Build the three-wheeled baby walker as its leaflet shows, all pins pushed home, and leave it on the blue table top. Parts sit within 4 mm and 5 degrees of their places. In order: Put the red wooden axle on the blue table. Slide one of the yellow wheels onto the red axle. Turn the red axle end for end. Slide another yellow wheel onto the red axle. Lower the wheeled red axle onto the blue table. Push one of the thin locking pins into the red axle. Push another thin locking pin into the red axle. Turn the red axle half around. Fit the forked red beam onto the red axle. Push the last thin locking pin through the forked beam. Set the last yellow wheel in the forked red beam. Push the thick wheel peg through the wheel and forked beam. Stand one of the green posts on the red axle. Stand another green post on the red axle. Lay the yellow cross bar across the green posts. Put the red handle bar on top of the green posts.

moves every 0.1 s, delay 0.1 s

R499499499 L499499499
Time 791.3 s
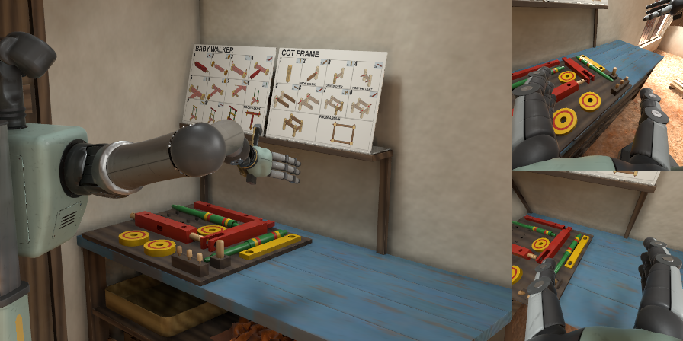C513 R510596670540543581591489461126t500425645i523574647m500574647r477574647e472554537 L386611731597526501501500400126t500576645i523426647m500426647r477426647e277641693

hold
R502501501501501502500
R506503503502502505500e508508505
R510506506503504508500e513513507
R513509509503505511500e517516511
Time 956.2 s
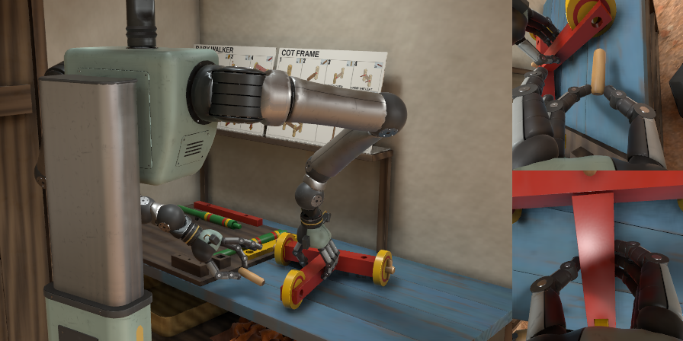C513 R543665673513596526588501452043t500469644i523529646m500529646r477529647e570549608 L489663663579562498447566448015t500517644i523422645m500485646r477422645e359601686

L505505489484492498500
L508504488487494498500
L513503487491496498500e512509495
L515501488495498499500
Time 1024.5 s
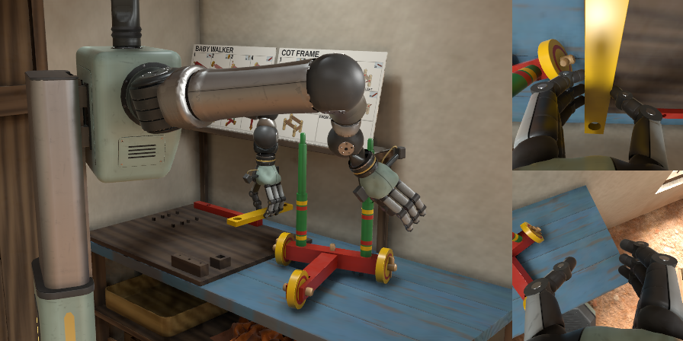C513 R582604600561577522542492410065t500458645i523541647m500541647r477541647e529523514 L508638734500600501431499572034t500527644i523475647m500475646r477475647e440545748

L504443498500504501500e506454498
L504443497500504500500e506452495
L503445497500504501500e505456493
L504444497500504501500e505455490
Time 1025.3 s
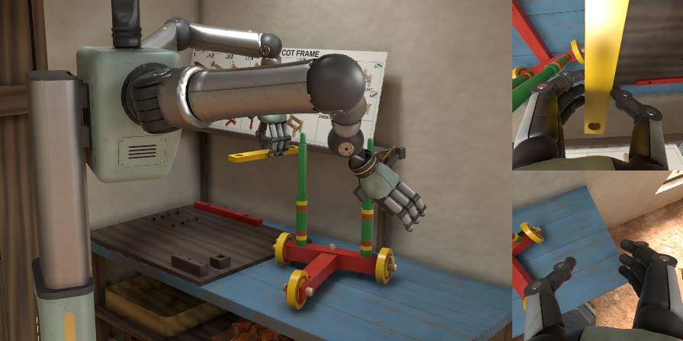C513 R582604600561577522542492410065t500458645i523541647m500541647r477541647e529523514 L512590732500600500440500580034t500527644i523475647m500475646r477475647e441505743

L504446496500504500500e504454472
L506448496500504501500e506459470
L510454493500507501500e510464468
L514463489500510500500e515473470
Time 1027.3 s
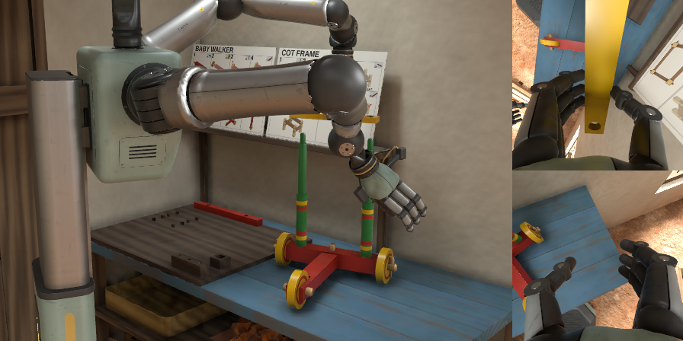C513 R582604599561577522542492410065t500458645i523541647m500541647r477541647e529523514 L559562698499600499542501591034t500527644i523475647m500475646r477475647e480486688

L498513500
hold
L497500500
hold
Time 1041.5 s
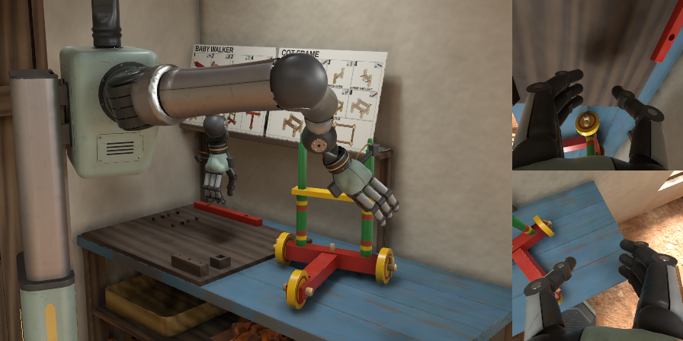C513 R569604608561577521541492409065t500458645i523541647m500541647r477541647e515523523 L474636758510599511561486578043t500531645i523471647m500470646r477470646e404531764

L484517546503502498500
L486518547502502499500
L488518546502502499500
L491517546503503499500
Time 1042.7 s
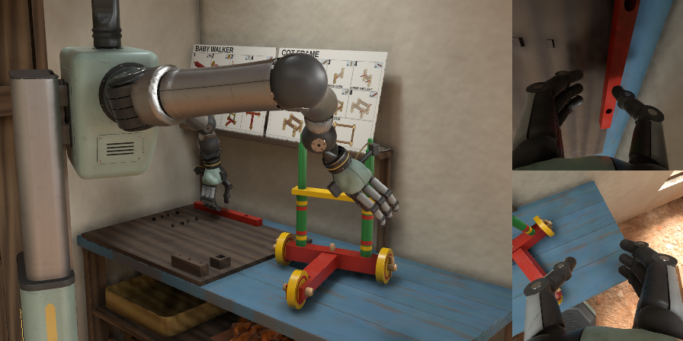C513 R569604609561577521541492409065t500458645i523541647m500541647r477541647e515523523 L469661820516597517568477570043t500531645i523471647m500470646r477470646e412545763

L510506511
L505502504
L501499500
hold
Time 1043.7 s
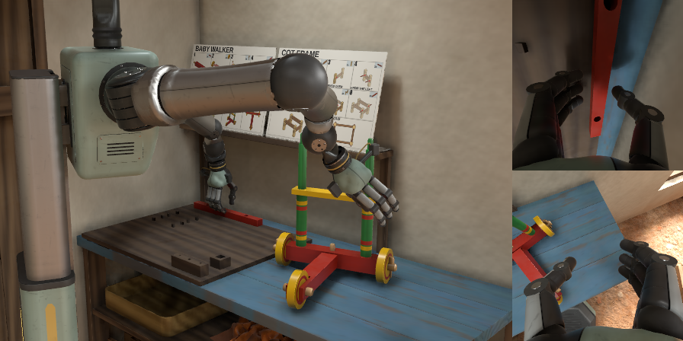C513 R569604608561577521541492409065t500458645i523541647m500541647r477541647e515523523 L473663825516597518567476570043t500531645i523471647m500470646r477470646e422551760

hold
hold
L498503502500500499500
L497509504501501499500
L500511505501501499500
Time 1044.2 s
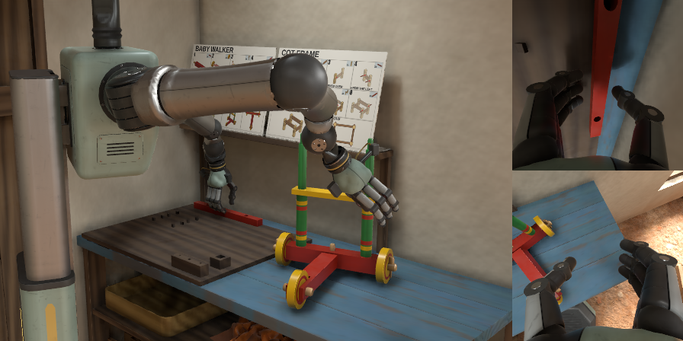C513 R569604608561577521541492409065t500458645i523541647m500541647r477541647e515523523 L472664825517597518567475570043t500531645i523471647m500470646r477470646e422552760

L503510505e518523488
L503508503
L502505500
L501500500
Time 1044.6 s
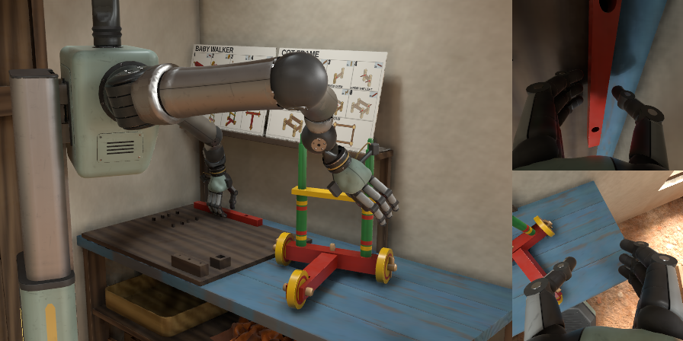C513 R569604609561577521541492409065t500458645i523541647m500541647r477541647e515522523 L473669828517597518567475569043t500531645i523471647m500470646r477470646e427560756

hold
hold
hold
Lt500498500i500502500m500501500r500501500
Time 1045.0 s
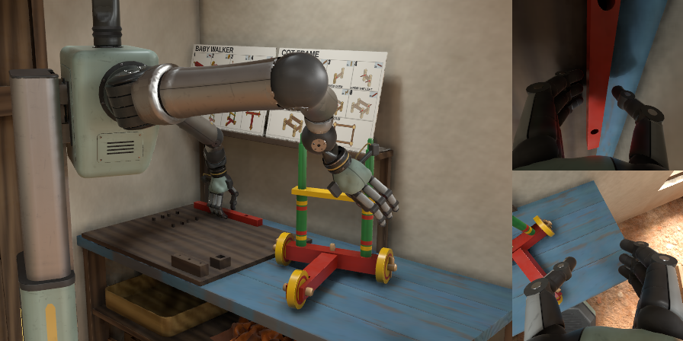C513 R569604608561577521541492409065t500458645i523541647m500541647r477541647e515523523 L474669828518597519567474569043t500531645i523471647m500470646r477470646e428561755

Lt500495500i500505500m500505500r500505500
Lt500495500
Lt500495500i500505500m500505500r500505500
L499499498t500495500i500505500m500505500r500505500
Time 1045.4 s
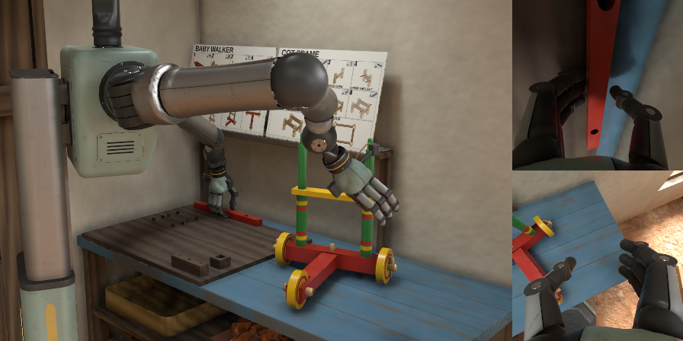C513 R569604608561577521541492409065t500458645i523541647m500541647r477541647e515523523 L474670828518597519567474569035t500527645i523475647m500474646r477474646e428561755

Lt500495500i500505500m500505500r500505500
Lt500495500i500505500m500505500r500505500
Lt500497500i500499500m500505500r500505500
Lt500495498i500502499m500502499r500502499
Lt500486495i500507498m500506498r500506498
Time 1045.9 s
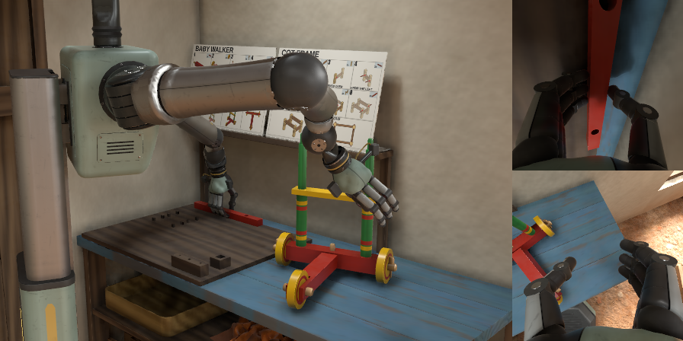C513 R569604608561577521541492409065t500458645i523541647m500541647r477541647e515523523 L474670828518597519567474569027t500524646i523478647m500479647r477479647e428561755

Lt500477490i500512496m500510496r500510496
Lt500476489i500513496m500512496r500512496
Lt500477490i500513496m500513496r500513496
Li500514496
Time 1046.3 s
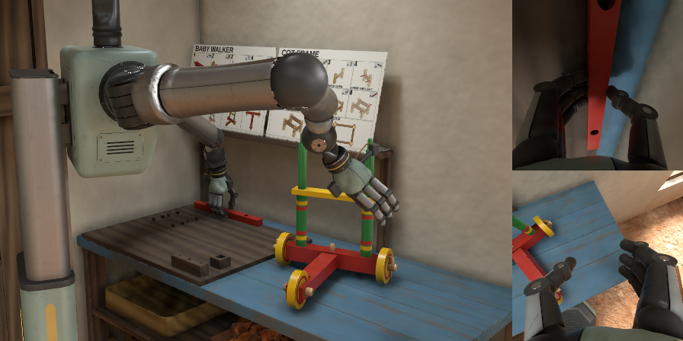C513 R569604608561577521541492409065t500458645i523541647m500541647r477541647e515523523 L474670828518597519567474569023t500520644i523479646m500479646r477479646e428561755

hold
hold
L498496497
L496492496
L493487494
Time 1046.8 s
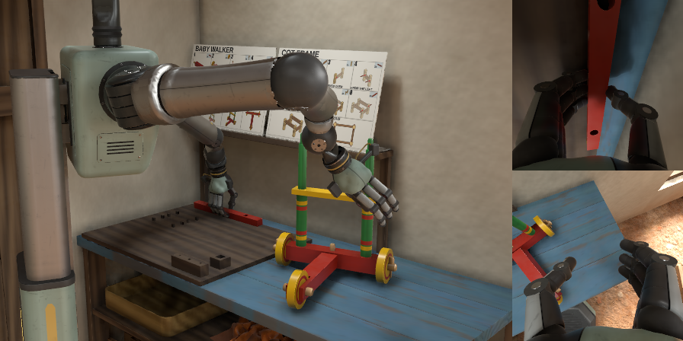C513 R569604608561577521541492409065t500458645i523541647m500541647r477541647e515523523 L474669828517597519567475569023t500520644i523479647m500479646r477479646e428560756

L491482491
L488479488
L486479485
L483480481
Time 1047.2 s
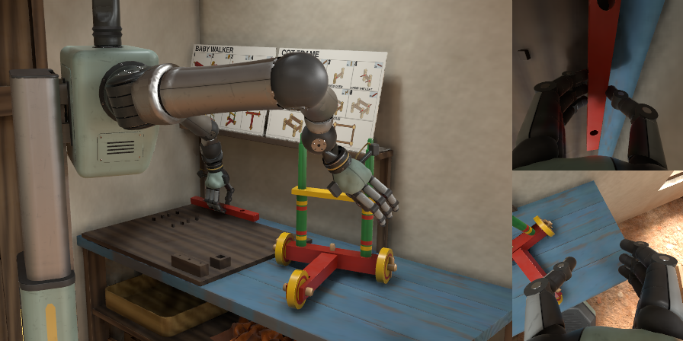C513 R569604609561577521541492409065t500458645i523541647m500541647r477541647e515523523 L470663825518597519567474569023t500520644i523479647m500479646r477479646e417551761

L482480478
L483478478
L487476477t500479491i500514495m500514495r500514495
L496470477499499500500
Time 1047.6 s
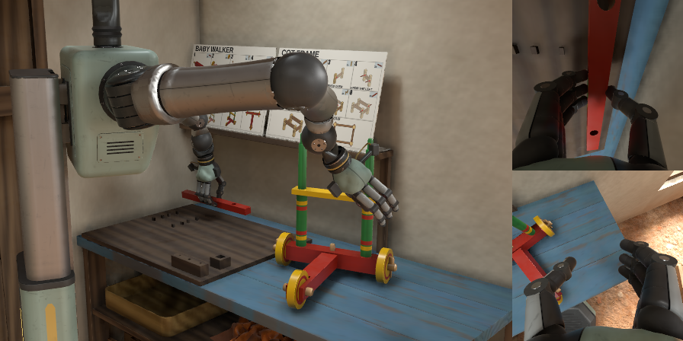C513 R569604609561577521541492409065t500458645i523541647m500541647r477541647e515523523 L463655816518597519567474569023t500520644i523479647m500479647r477479646e400542764

L505464477
L513458476
L518455475
L521454474500499500500
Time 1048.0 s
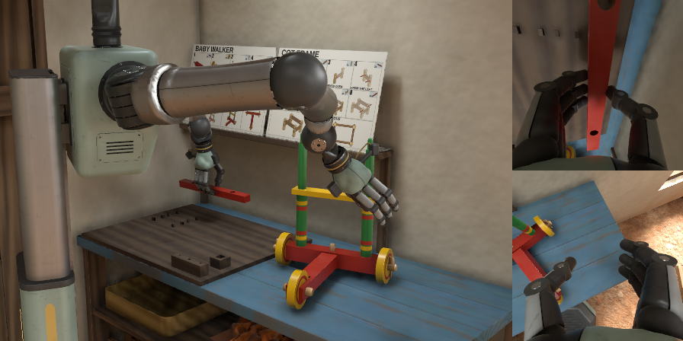C513 R569604608561577521541492409065t500458645i523541647m500541647r477541647e515523523 L464640806518597519567474570023t500520644i523479647m500479646r477479646e391537764

L523455473
L524457472500498501500e516487501
L525459471e520485501
L526460470499498500500
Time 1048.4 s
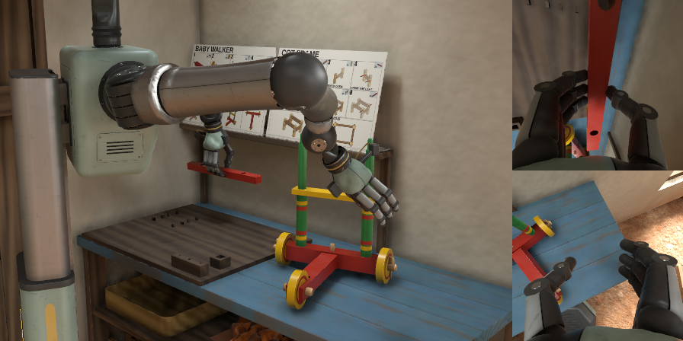C513 R569604608561577521541492409065t500458645i523541647m500541647r477541647e515522523 L473621795517597519566474571023t500520644i523479647m500479646r477479646e392533764

L526462468499498500500
L528463466500498500500
L528464466500498501500e534477497
L528464466500498501500e534468494
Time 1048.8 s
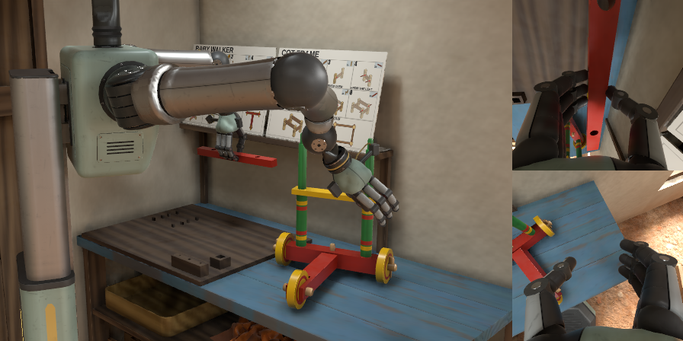C513 R569604608561577521541492409065t500458645i523541647m500541647r477541647e515523523 L485605781517597520564474573023t500520644i523479647m500479646r477479646e401527764

L528465467500497500500e534462490
L528465466e534460486
L528465465500498500500e535457481
L528467465500497500500t500480492e536458477
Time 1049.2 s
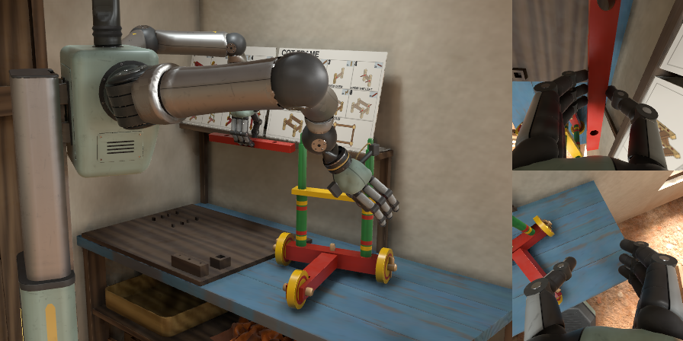C513 R569604608561577521541492409065t500458645i523541647m500541647r477541647e515522523 L498590767516597520561474575023t500520644i523479647m500479646r477479646e415512760

L529469465499497500500e536461473
L529471465499497500500e536467471
L530472464500497500500e536474470
L531474463500497500500e536475466
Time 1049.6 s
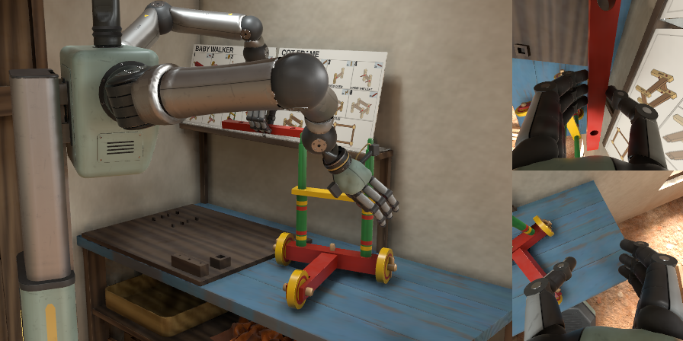C513 R569604608561577521541492409065t500458645i523541647m500541647r477541647e515523523 L511576751515597520558475578023t500520644i523479647m500479646r477479646e429494749

L531475463500497500500e536479464
L532475462500497500500e536483463
L532476461499497500500e535483458
L532477462500497500500e533487456
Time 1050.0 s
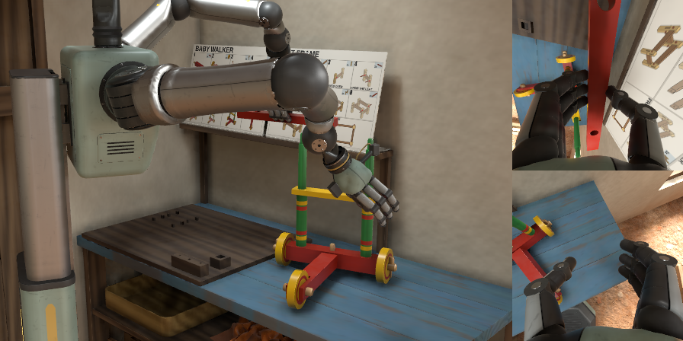C513 R569604608561577521541492409065t500458645i523541647m500541647r477541647e515522523 L525565734513597521554475580023t500520644i523479647m500479646r477479646e443485733

L532479462500496499500e533492454
L532485461500496499500e533496450
L532491462500496499500e534502449
L533498461500496500500
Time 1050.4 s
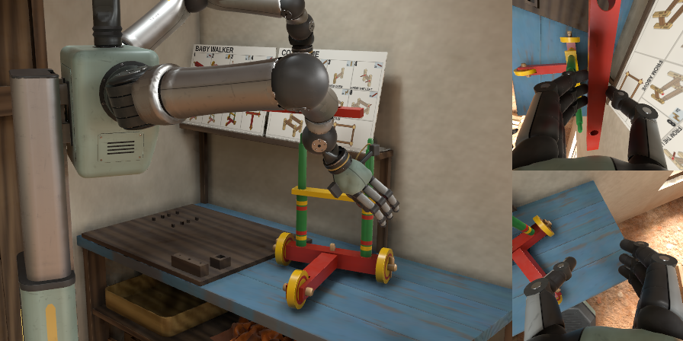C513 R569604608561577521541492409065t500458645i523541647m500541647r477541647e515523523 L539557717512597521550476583023t500520644i523479647m500479646r477479646e457480713

L531506463500496500500
L525515470500496499500
L516519480500497499500
L506519491
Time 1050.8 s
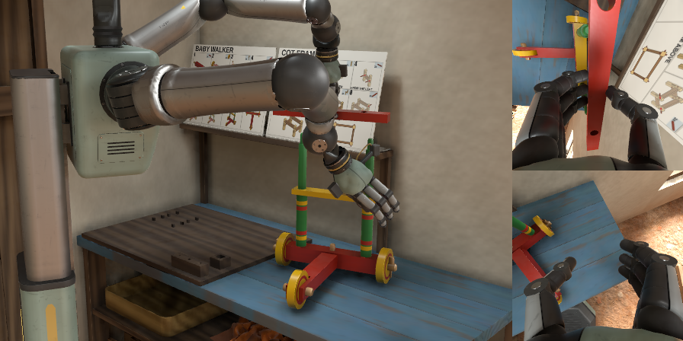C513 R570604608561577521541492409065t500458645i523541647m500541647r477541647e515523523 L553560701510597521544476587023t500520644i523479647m500479646r477479646e470487693

L499515499
L497508501
hold
L498499500
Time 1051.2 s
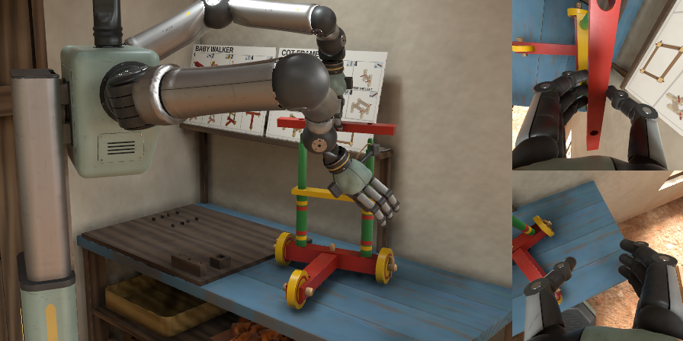C513 R569604608561577521541492409065t500458645i523541647m500541647r477541647e515522523 L555567698510597522543476587023t500520644i523479647m500479646r477479646e473491692

hold
hold
hold
L496499502
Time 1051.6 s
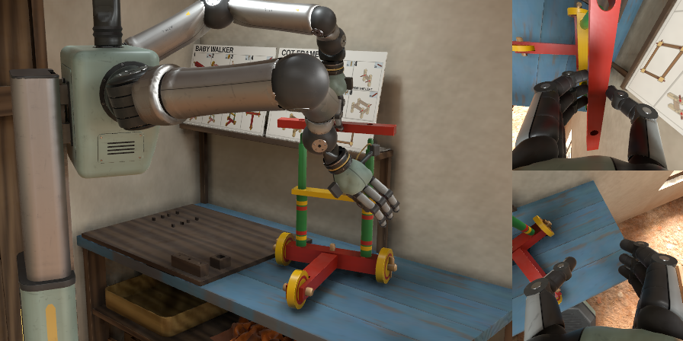C513 R569604608561577521541492409065t500458645i523541647m500541647r477541647e515523523 L556567698510597522543476587023t500520644i523479647m500479646r477479646e473491692

L496499503
hold
L497499501
Lt500481493i500515495
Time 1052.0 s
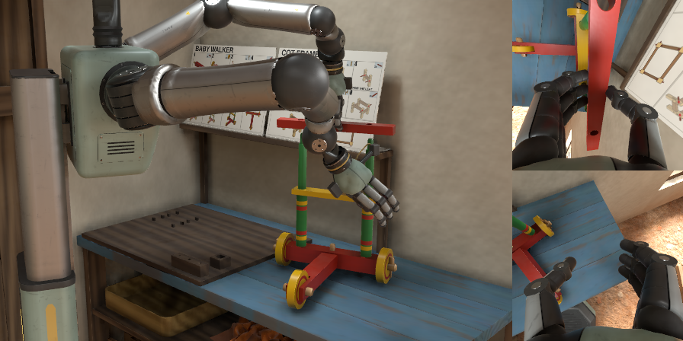C513 R569604608561577521541492409065t500458645i523541647m500541647r477541647e515522523 L555567699510597522543476587023t500520644i523479647m500479646r477479646e473491693

hold
hold
L499500501498499501500
L500501501495499502500
L501501501494500503500
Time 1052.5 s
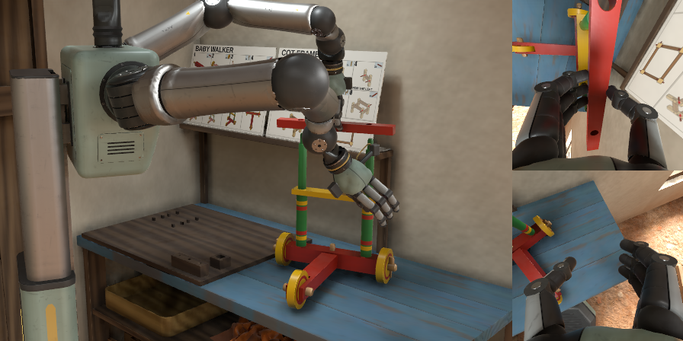C513 R569604608561577521541492409065t500458645i523541647m500541647r477541647e515522523 L555567699510597520543477588023t500521644i523480647m500480646r477480646e473491693

L501501501495500502500
L500500499497500501500
hold
hold
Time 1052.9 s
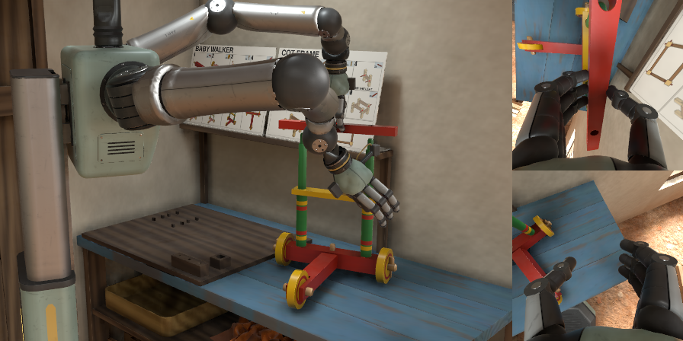C513 R569604608561577521541492409065t500458645i523541647m500541647r477541647e515522523 L557568699506599513543485589023t500521644i523480647m500480646r477480646e475495690

L496499501
hold
hold
L498500501
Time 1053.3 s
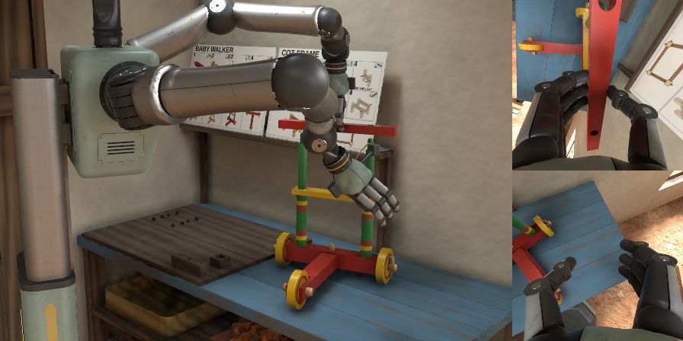C513 R569604608561577521541492409065t500458645i523541647m500541647r477541647e515522523 L556568699506599513543485589023t500521644i523480647m500480646r477480646e475495690

L498501501
L497503501501500500500
L497504501502500499500
L497505501
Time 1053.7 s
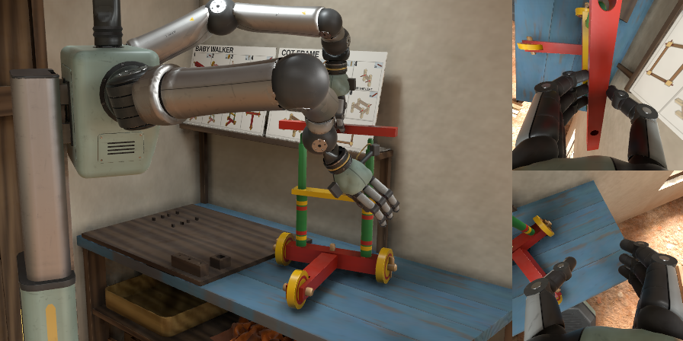C513 R569604608561577521541492409065t500458645i523541647m500541647r477541647e515522523 L557569699506599514543485589023t500521644i523480647m500480646r477480646e475495690

L497505501
L497505501
L497505500
L497505500
